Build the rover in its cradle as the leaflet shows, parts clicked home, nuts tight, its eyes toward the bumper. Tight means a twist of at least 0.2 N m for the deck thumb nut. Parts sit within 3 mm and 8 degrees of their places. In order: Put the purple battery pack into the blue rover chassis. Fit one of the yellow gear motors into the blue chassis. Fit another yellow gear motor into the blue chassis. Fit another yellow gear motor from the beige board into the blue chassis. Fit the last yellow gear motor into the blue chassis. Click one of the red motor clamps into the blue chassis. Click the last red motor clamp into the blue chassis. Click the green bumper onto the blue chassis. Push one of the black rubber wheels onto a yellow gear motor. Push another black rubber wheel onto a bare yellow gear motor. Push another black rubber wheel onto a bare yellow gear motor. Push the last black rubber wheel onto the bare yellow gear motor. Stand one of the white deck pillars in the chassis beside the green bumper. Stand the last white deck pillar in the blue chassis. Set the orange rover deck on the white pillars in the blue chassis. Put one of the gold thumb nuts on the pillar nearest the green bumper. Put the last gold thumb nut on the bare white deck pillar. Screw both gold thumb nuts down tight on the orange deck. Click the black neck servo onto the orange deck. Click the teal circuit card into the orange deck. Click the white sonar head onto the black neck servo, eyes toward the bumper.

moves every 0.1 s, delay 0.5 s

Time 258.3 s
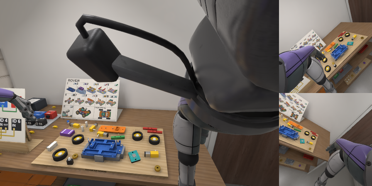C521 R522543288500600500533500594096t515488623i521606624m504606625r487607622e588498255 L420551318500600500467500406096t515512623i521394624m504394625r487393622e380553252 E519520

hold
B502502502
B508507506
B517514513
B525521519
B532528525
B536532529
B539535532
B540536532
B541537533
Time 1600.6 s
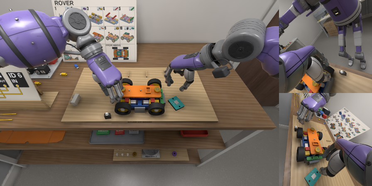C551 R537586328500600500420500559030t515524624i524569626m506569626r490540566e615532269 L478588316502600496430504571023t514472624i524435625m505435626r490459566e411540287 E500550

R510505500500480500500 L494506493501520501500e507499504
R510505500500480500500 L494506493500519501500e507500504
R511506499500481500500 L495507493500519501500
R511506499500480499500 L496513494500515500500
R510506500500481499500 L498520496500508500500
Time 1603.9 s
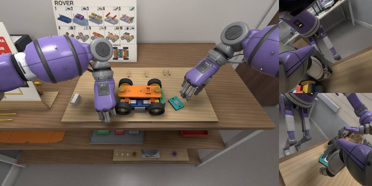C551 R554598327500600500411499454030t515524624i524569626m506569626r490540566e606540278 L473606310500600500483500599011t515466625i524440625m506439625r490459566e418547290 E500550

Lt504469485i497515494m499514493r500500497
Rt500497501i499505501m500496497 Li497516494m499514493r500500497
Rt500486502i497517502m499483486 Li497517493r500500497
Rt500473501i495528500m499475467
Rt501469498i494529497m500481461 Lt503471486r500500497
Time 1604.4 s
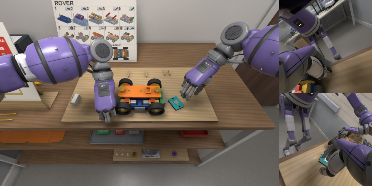C551 R554598327500600500411499454030t515524624i524569626m506569626r490540566e606540278 L473607310500600500482500598007t515463624i524442625m506441625r490459564e418547289 E500550

Rt500477497i494520496m501491465
Rt500488497m501498483
Rm501498493 Lr500499498
Rm500500496
Rm500501497
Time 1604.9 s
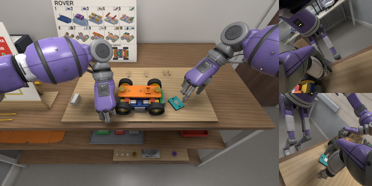C551 R554598327500600500411499454055t515500626i519596626m505545595r490540566e606540278 L473607310500600500482500598006t515462624i523442626m506441625r490459560e418547290 E500550

Lr500499498
hold
hold
Rt500510502i500489502 L502487501499497500500
Rt500515501i499484501 L504474502499494499500e496485501
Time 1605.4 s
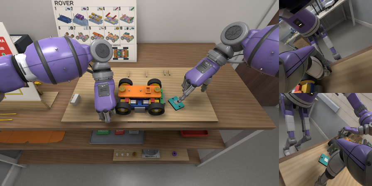C551 R554598327500600500411499454071t515488623i515606624m506543574r490540566e606540278 L473607310500600500482500598006t515462624i523442626m506441625r490458557e418547290 E500550

Rt500515499i500484497 L506465504498488499500e495483501
Rt500511494i500488490 L507465504497483499500e495487500
Rt500510488i501489484 L509466505496481499500e495489499
Rt501512490i500494496 L509466505496481498500e495488499
Rt501513497i501490498m500500498r500500498 L509466505496481498500
Rt500501495i500499496m500499500r500500501 L510468505496481498500
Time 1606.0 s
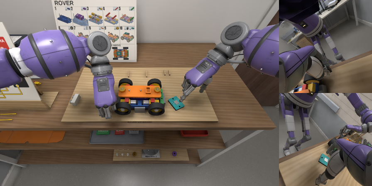C551 R554598327500600500411499454054t515499625i515592625m506544574r490540566e606540278 L474599311501600499476501597006t515462624i523442626m506441625r490458556e417545290 E500550

Rt500503496i501497497m500500499r500500499 L513470507496481498500
Rt500510494i501492497m500500498r500500498 L515474509496481498500
Rt500499497i500502499m500500501r500500501 L520480511496481499500
Rt500503500i500496497m500500499r500500499 L524485513496481499500e506491504
Rt501495498i500505497m500500502r500500502 L528489514497481498500e509493506
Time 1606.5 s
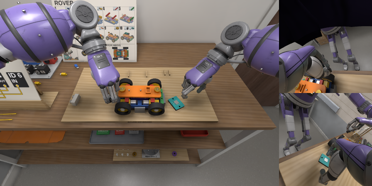C550 R554598327500600500411499454026t516518614i516575613m506543573r490540565e607540278 L479580313505600493442509581006t515462624i523442626m506441625r490458556e414537289 E500550

Rt500495499i499504499 L529492515497481498500
L528497515497481498500
L527502514496481498500
Rt500499500i500501500 L525510513497480498500
L522517511497481498500
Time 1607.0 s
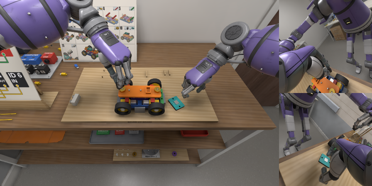C551 R554598327500600500411500454023t516520609i516573608m506543573r490540565e606540278 L491569319511599488418515556006t515462624i523442626m506441625r490458556e417533291 E500550

L519525509497481499500e499509499
L516528508497482499500e498510498
L511528506498486499500e497511497
L507526504499491499500t502472487r500499500
L503517502500495499500
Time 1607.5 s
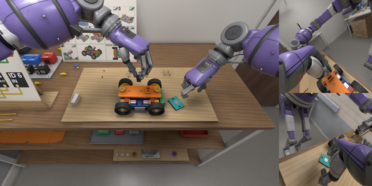C550 R554598327500600500411500454031t516515608i516578608m506543574r490540566e606540278 L505572326518597486405521523006t515462624i523442626m506441625r490458556e420536293 E500550

hold
hold
hold
L499501500499500499500
L499502500498499498500
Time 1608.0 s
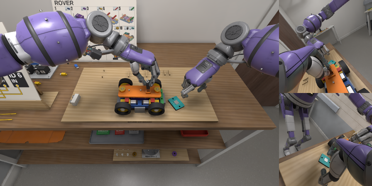C551 R554598327500600500411499454031t516515608i516579608m506543574r490540566e607540278 L510584329522597487403522502006t515462624i523442625m506441625r490457556e420541292 E500550

L499503500498498498500
L499503500498498497500
L499503500499498498500
L499503500
L499503500
L499502501
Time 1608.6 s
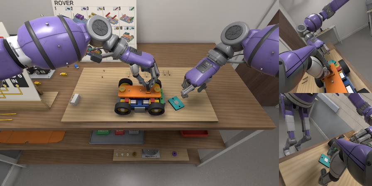C551 R554598327500600500411499454031t516515608i516579608m506543574r490540566e607540278 L510585329524596486403524500006t515462624i523442625m506441625r490457556e419542291 E500550

L500501501502500503500
L503501499505499509500
L505501497508499514500
L505502497509499516500
L504502498507499512500e507478505
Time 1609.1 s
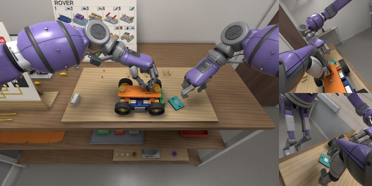C550 R554598327500600500411499454031t516515608i516579608m506543574r490540566e606540278 L510586329526595485404526497006t515462624i523442625m506441625r490457556e419544291 E500550

L503502498504500506500
L501502499
hold
hold
hold
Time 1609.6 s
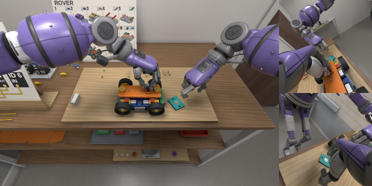C550 R554598327500600500411499454031t516515608i516579608m506543574r490540566e606540278 L511587329510599495401510498006t515462624i523442625m506441625r490457556e421537293 E500550

L500502500
L500504500
L500506500
L500508500
L500510500
L500511500500500501500
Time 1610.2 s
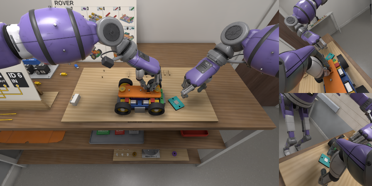C550 R554598327500600500411499454031t516515608i516579608m506543574r490540566e606540278 L511588329505600498400505498006t515462624i523442625m506441625r490457556e422534294 E500550

hold
Lt504470486i498515494
L499508500
L499505500
L500504500
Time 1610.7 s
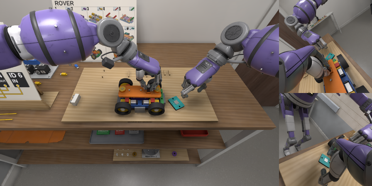C550 R554598327500600500411500454031t516515608i516579608m506543574r490540566e607541279 L511589329506600498400506498006t515463624i523442625m506441625r490457556e422535294 E500550

L500502499
R500500500
hold
hold
R490501500 L500501500t502484494i498508497m499507497
R479503500 L500500500t501500500i500501500m500501500
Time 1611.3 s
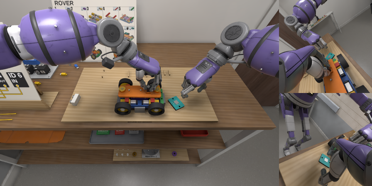C550 R554598327500600500411499454031t516515608i516579608m506543574r490540566e607540278 L511589329505600499400505498006t515463624i525442625m506441625r490457556e422534294 E500550

R472510500e489503510 Lt500501500i500499500m500499500
R473517500e488504510 L500500500t500501500i500498500m500498500
R480520500e490508507 Lt500501500i500498500m500498500
R489518500 L500499500t500502500i500497500m500497500
R497511499 L500498499t500506500i500496500m500496500r500502504
R499504500 L500495500t500505500i499497500m500497500r500503506
